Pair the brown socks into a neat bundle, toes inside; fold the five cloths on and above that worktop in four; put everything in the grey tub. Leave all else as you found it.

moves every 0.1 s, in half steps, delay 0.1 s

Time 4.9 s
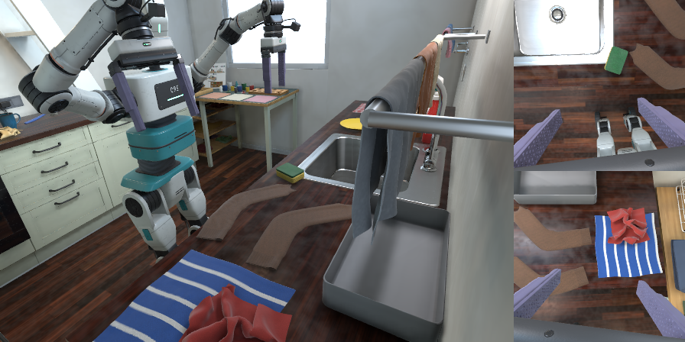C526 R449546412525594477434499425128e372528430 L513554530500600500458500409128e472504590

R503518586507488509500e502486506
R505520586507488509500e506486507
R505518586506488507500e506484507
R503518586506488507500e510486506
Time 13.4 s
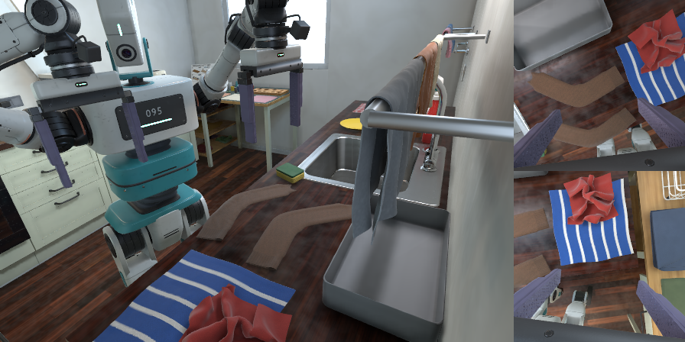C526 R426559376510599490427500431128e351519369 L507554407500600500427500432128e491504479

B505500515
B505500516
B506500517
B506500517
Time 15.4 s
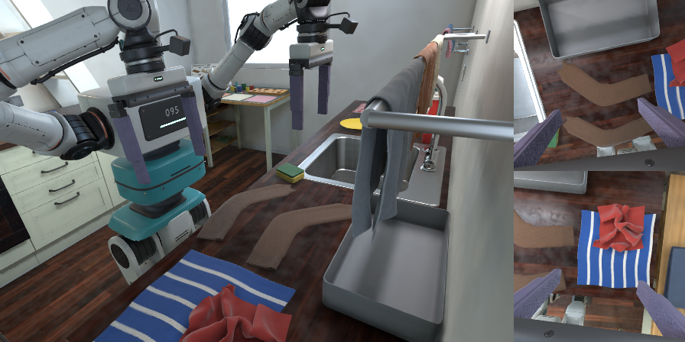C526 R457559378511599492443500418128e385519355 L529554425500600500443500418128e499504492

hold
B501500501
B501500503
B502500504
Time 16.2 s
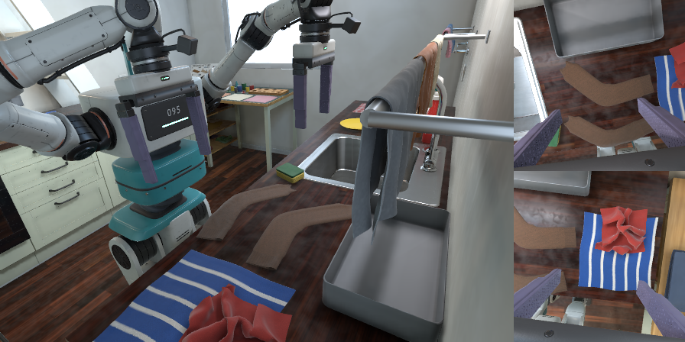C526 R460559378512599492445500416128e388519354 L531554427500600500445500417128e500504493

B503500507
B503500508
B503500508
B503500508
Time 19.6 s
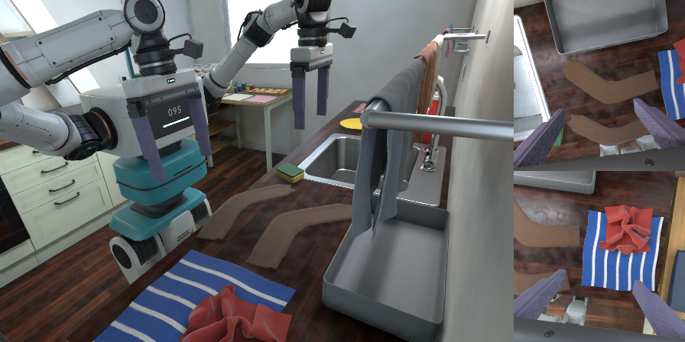C526 R461561383511599493447500415115e390518355 L530557432500600500442500419115e501502499

R501538564503490503500 L471544566500518500500e529504590
R506546567503490503490 L472554572501520502490e523508589
R504552567503490503500 L472558572501522502500e517510585
R503554563503488503489 L474560570501522502489e521520577
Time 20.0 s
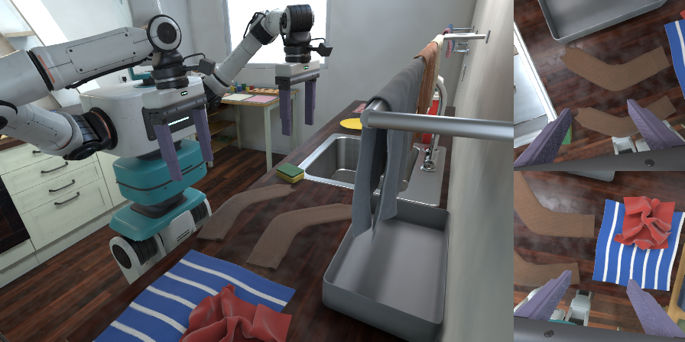C526 R461570397509599495453499412094e396518356 L523567447500600500431500428094e506502519

R501556558503488503500 L474564565501522502500e521530569
R503560555503490503490 L477566558502522501490
R502562551504490505500 L478566554502522499500
R500564546504488505489e542508509 L478568550500522500489e526548549
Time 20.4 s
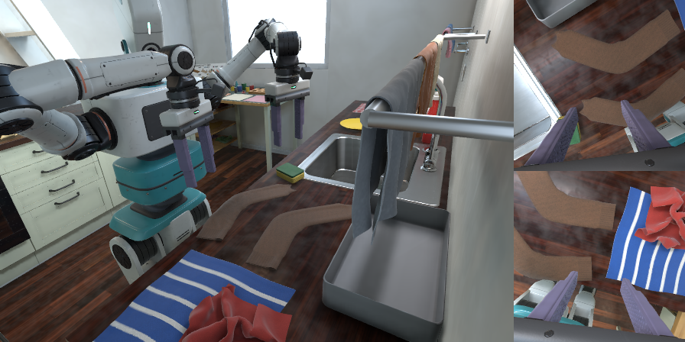C526 R462583410506600497460499408073e404519358 L518581461500600500419500441073e510508534

R500566539501488504500 L481572545501520502500
R499568535503490503492 L486572541501520502492
R498570532503490503500 L489574534502520499500
R497570526503490503500 L489574528502518499500e518548520
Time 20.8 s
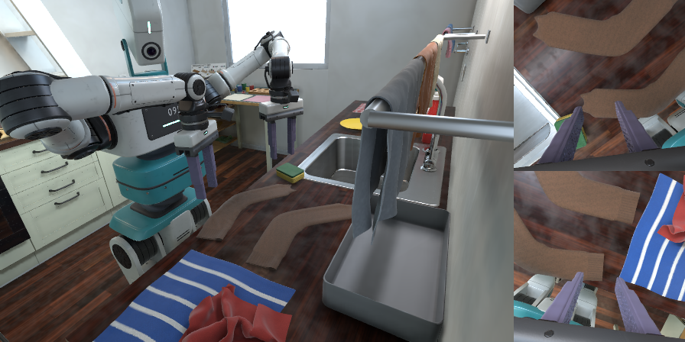C526 R461598419503600499468500405054e414522360 L514597471500600500411500455054e514518545

R498574523 L490578525501514502500
R499580519501496502497e536528509 L492582523500510500497
R496580516 L493580519500506500500e515544510
R497574511500498500500 L494574514500504500500e516552506
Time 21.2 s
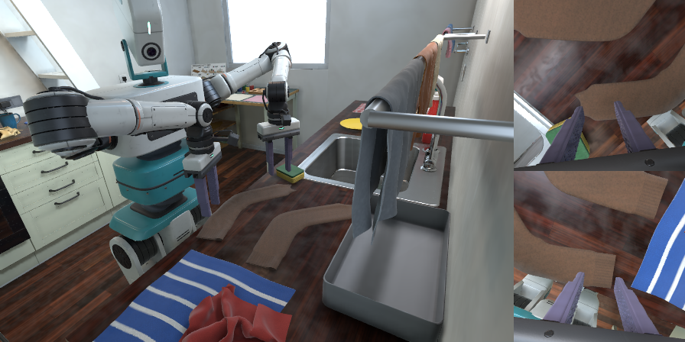C526 R461615424500600499473499404051e422529361 L512615476500600500407500464051e518527548

R498562509502498499500 L496562509500504500500
R499548504502498499500 L499546504500504500500
R499528502500498500500 L499526502
hold
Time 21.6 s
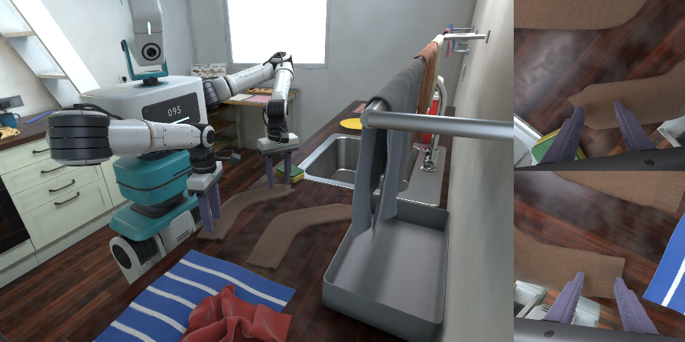C526 R460628425500600500474500403051e427536362 L511628478500600500406500466051e521536548

hold
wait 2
R500500500
L502500499
hold
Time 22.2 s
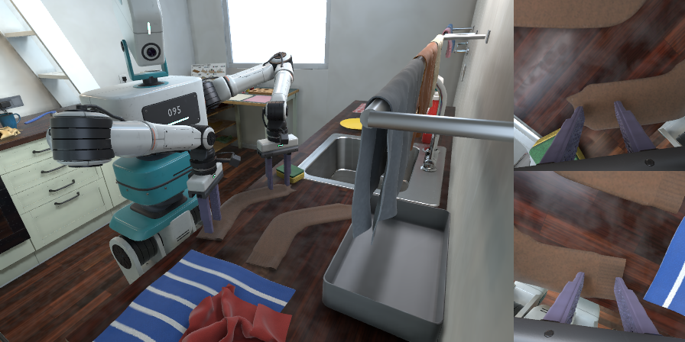C526 R460628425500600500475500403051e428537362 L511628478500600500406500466051e521536548

hold
R500510500 L500512500
R500520500 L500520500
R500520500 L500520500
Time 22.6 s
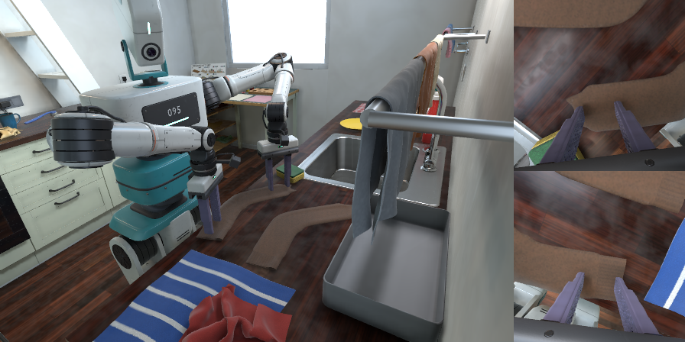C526 R460629425500600500475500403051e428537362 L511629478500600500406500466051e521537548

R500516500 L500516500
R500510500 L500510500
R500506500500500500497 L500506500500500500497
R500504500500500500509 L500504500500500500496
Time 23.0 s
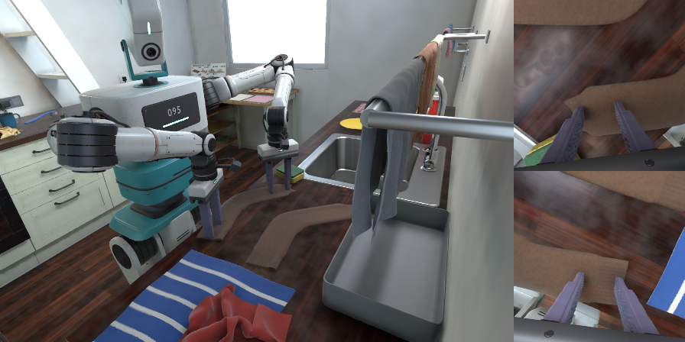C526 R460632425500600500475500403051e429539362 L511632478500600500406500466051e522538547

L500504500500500500509
hold
hold
hold
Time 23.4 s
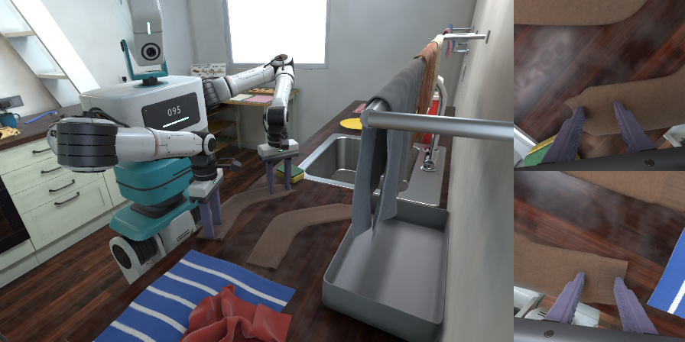C526 R460632426500600500475500403050e429539362 L511632478500600500406500466050e522538547

hold
hold
hold
R499504498500500500493 L500504500500500500493
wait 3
R500504500501500502494 L500504500500500500494
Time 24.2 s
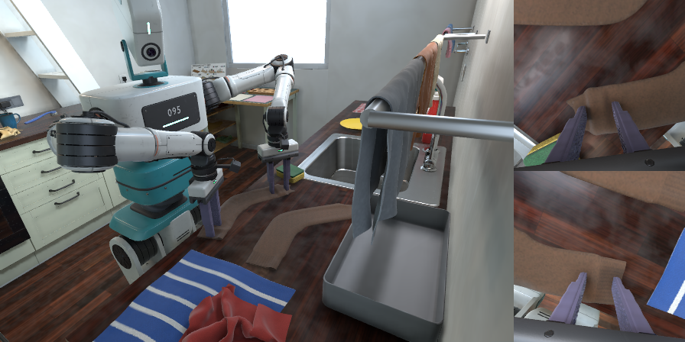C526 R460632425501600500475500403043e429539362 L511632478500600500406500466043e522538547

hold
hold
hold
R500504500500500500494 L500504500500500500494
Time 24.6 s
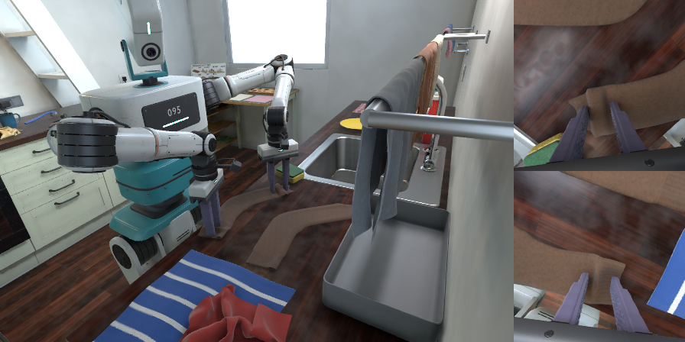C526 R460632425500600500475500403037e429539362 L511632478500600500406500467037e522538547

hold
hold
hold
R499504498500500500494 L501504502500500500494
hold
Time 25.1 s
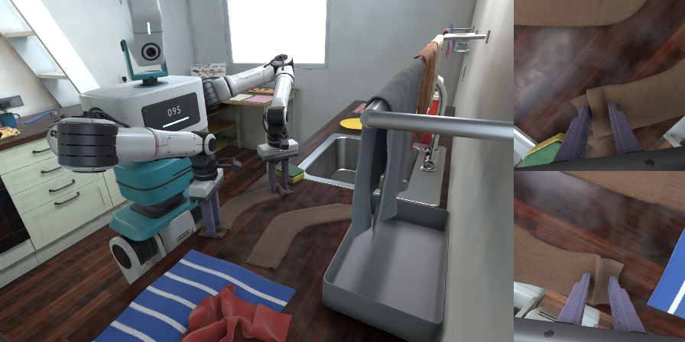C526 R460632426500600500475500403031e429539363 L511632478500600500406500467031e522538547

hold
hold
R498504499500500500494 L501504502502500499494
hold
hold
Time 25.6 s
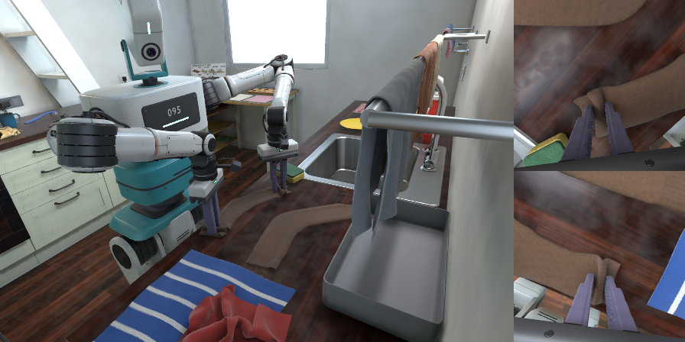C526 R460632426501600500475500403020e429539362 L511632478500600499406500467020e522538547

hold
R499504498501500502493 L501504502500500500493
hold
hold
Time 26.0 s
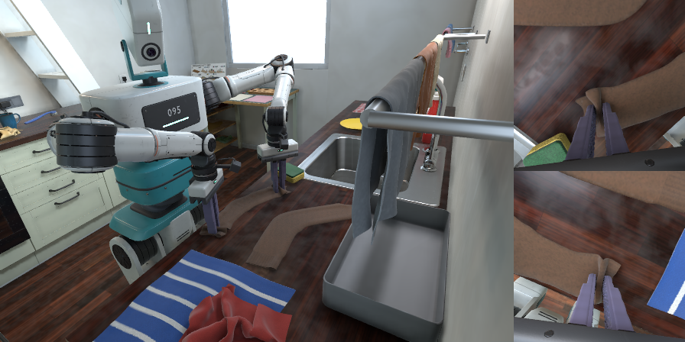C526 R460632425500600500475500403013e429539362 L511632478500600499406500467013e522538547

hold
R498504499500500500493 L502504501502500501493
R498504499500500500493 L502504501502500501493
hold
hold
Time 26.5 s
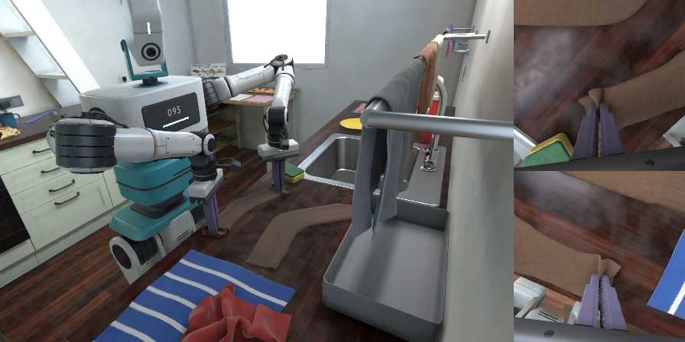C526 R460632426501600501475501403004e428539362 L511632478499600500406500467005e522538547

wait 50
R502494499 L501492496
R507480502 L501480489
R513466503 L505468482
R517460502 L507460479e498476486
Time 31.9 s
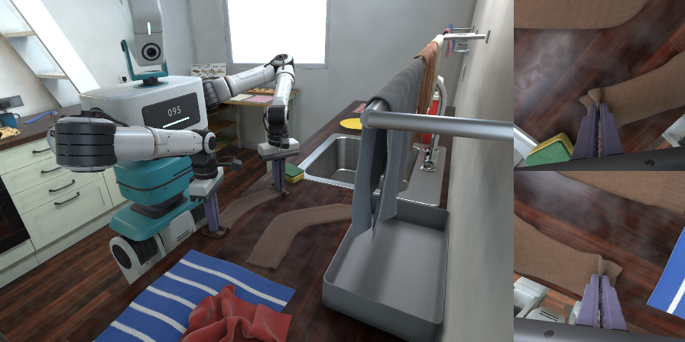C526 R461630426500600500475501403004e428538362 L511630476500600500406500467005e522537546

R522462498 L512460474499500498500e500478484
R526468495498502501500 L515468473e502484483
R528474490500506500500 L521476471496498499500e500488485
R530480488500506500500 L525480470493496498500
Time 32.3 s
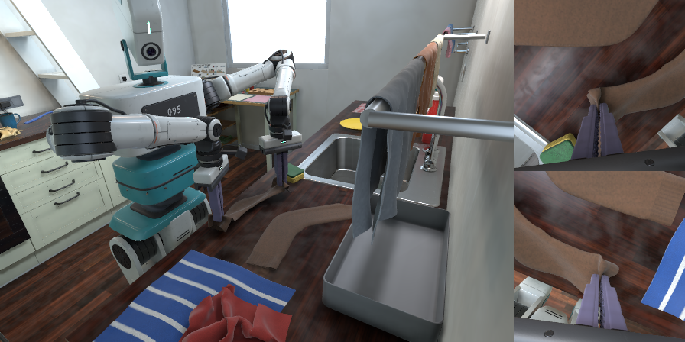C526 R466622425500600500474500403004e429534364 L514622471500600500406500467005e522533543

R531484485500506500500 L531482469493496498500
R535486482500508500500 L535486468493498498500
R538488481500508500500 L540488466493498498500
R540490481500508500500 L544488465493496498500
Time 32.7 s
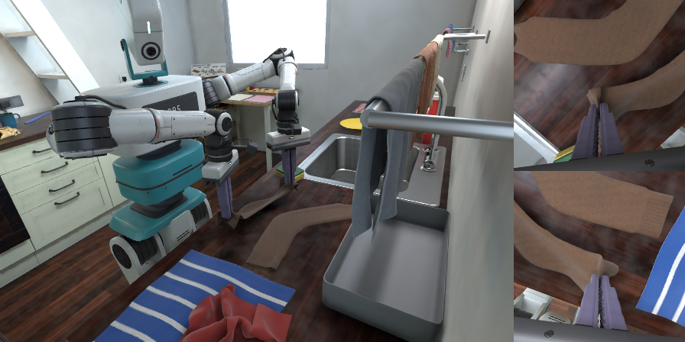C526 R473618422500600500469500405004e429533364 L520618464502600495407500464005e522532540

R544492478500508500500 L548490464493496498500
R545494475499506498500e508498508 L553492465495496495500e502498477
R545496475499506498500e509498510 L551496467495496495500e504498476
R541496476500506500500 L548496470495498497500e503502481
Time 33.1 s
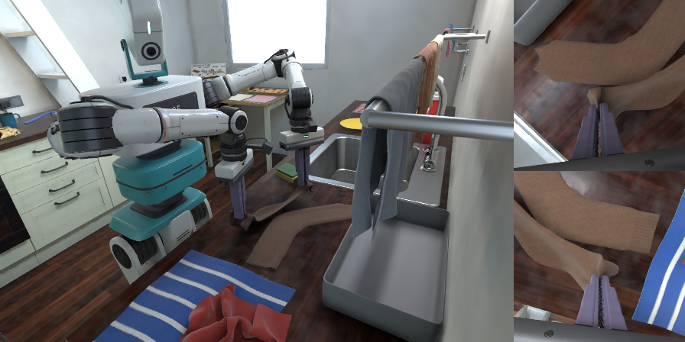C526 R483616417500600500464500407004e430534365 L531616457504600491408500462005e523532536

R534498480500504500500 L541498474496498499500
R527500484499504498500 L532500481496498499500
R514500492 L518500491
hold
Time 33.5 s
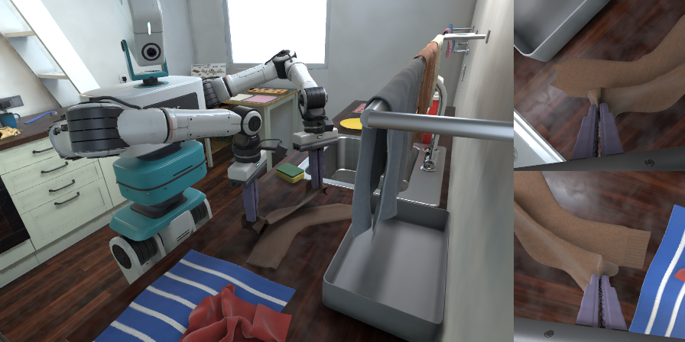C526 R490616413500600500460500408004e432535367 L540615451505599488408499460005e524534532

R500500500 L500498500499500498500
hold
hold
hold
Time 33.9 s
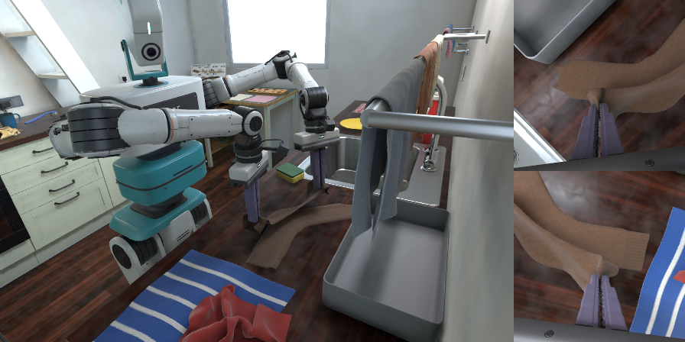C526 R491616413501600500460500408004e433535367 L541615451506599487408500460005e524534532

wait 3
R501502487 L505502495
R504504476 L508506490
R506508467 L510510483
R508512462 L513512480
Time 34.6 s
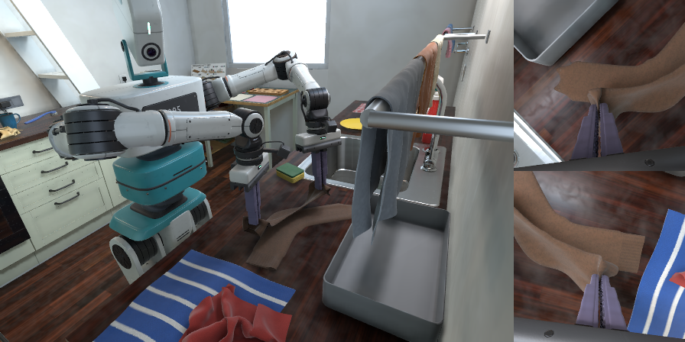C526 R491616409501600500460500408004e432535366 L542616449506599487408500460005e524534531

R510514462 L515514479
R511516464 L517516479
R512518468 L515518479
R513522473 L514520482
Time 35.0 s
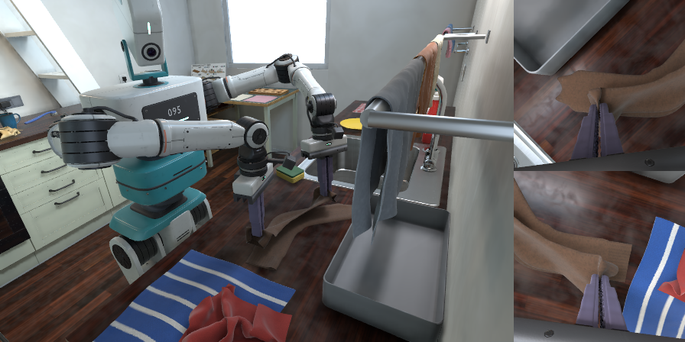C526 R494620401500600500460500408004e430538364 L546619445505599487408500460005e525536525

R514522482 L512522484
R511522489 L513524486
R511524495 L511524487
R513526501 L509524487
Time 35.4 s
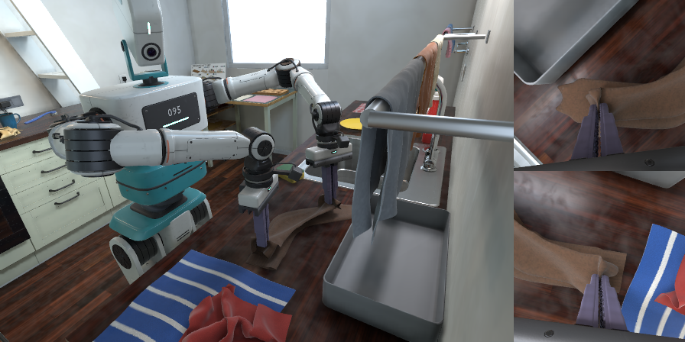C526 R496625397500600500460500408004e431541363 L548624441505599487408500460005e526539521

R512526507 L508524490
R512524513500500500512 L504526493500500500511
R511520516 L503522495
R508516512500500500521 L503516497500500500520
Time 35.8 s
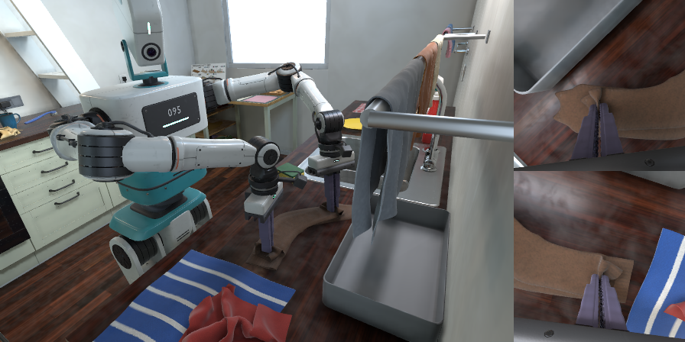C526 R499630399500600500460500408004e434545365 L550630439505599487408500461005e526542517

R502510501 L506508500
R497502490500500500509 L511502503500500500529
R494500487e493492496 L512500505e500494500
R495500489500500500508 L510502506500498500508
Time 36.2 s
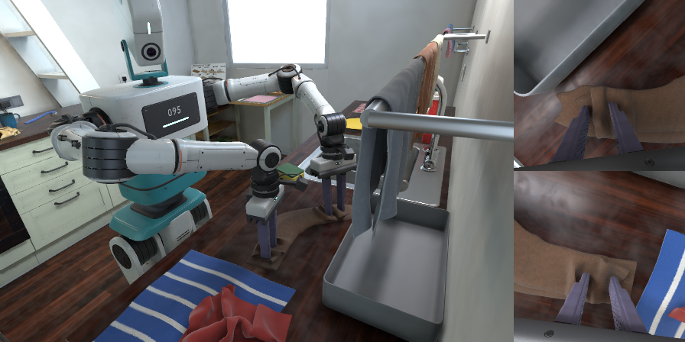C526 R499632399500600500460500408034e435546366 L551631439505599487408500461034e526544517

R495502491 L509500504
R495502491500500500508 L509502504500500500508
R495500491 L509500504
R495500491 L509500504
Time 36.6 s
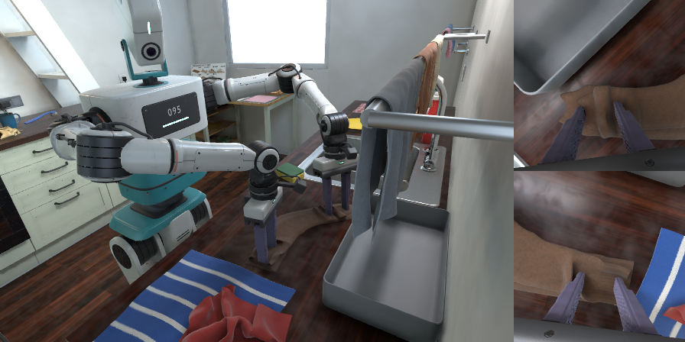C526 R498632397500600500460500408050e433545365 L553631440505599487408500460050e526543517

R496502493 L509500504e502510506
R496502493 L509500504e502514508
Le502512506
hold
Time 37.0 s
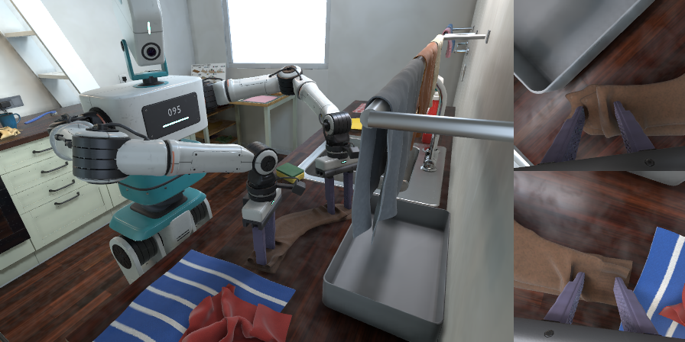C526 R498632396500600500460500408050e432545364 L555631441505599487408500460050e526545518

hold
L500502500
hold
hold
hold
L500502500
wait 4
L499500502499492502500
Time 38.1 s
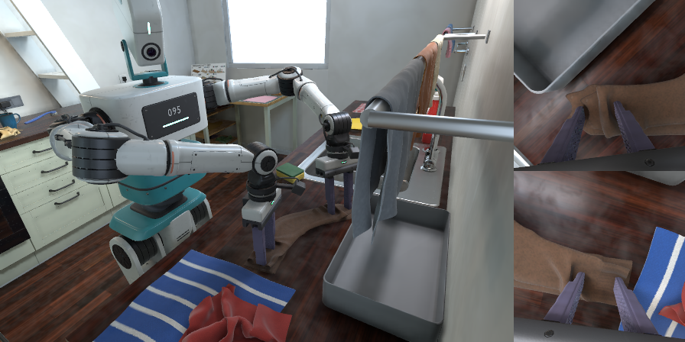C526 R497632396500600500460500408050e432545364 L555631441505599487408500460050e527546518

L497502505496484507500
L497506503497488505500
L498508501499496502500
hold
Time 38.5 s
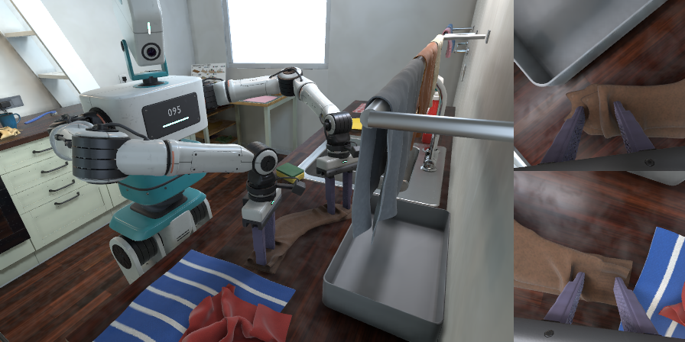C526 R497632396500600500460500408050e432545364 L555632442503599486412496453050e527546519

hold
L501508502500500500495
hold
L500506500501500502500
hold
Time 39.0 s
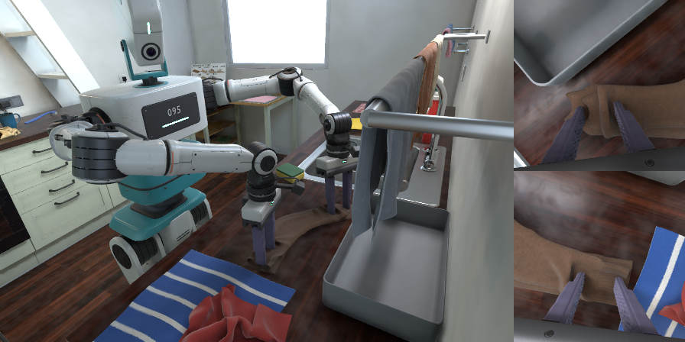C526 R497632396500600500460500408050e432545364 L555632442504599485412496453050e527547519

hold
hold
L498506501500500500494
hold
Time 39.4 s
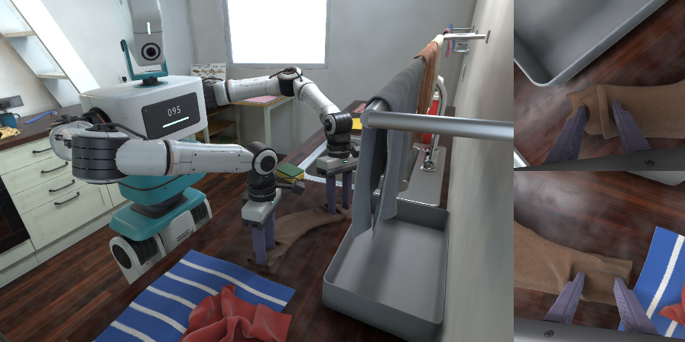C526 R497632396500600500460500408050e432545364 L555632441503599485412496453039e527547519

L501506502
L501506502501500502495
hold
hold
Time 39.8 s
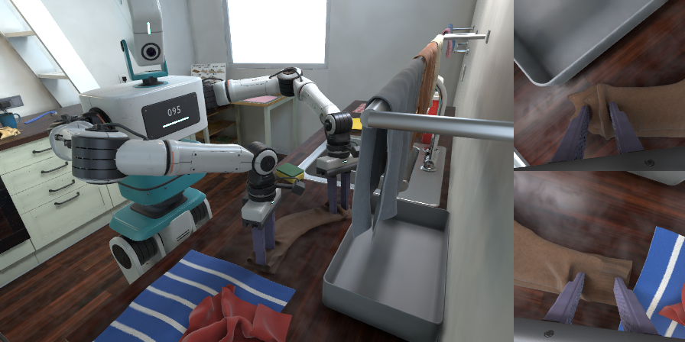C526 R497632396500600500460500408050e432545364 L555632442503599485412495453034e527547519

L501506502500500500495
hold
hold
L501506502502500499495
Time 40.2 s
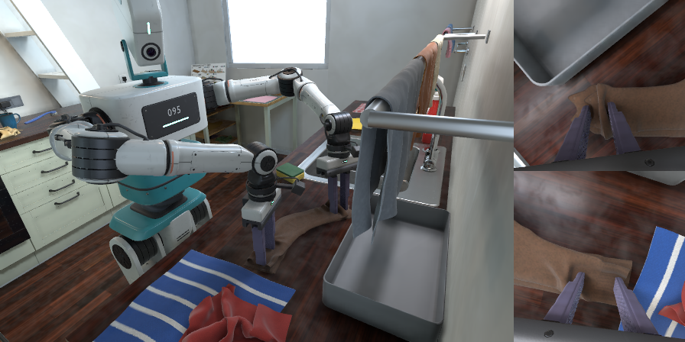C526 R497632396500600500460500408050e432545364 L555632442503599485412495453029e527547519

hold
hold
L501506502500500500495
hold
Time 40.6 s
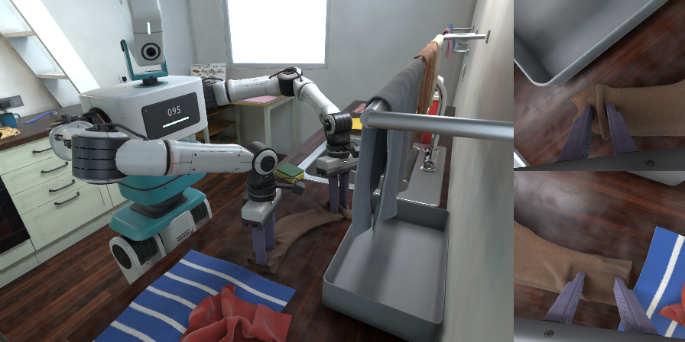C526 R497632396500600500460500408050e432545364 L555632442503599486412496453020e527547519

hold
L501506502500502500494
hold
L502506501502500499500
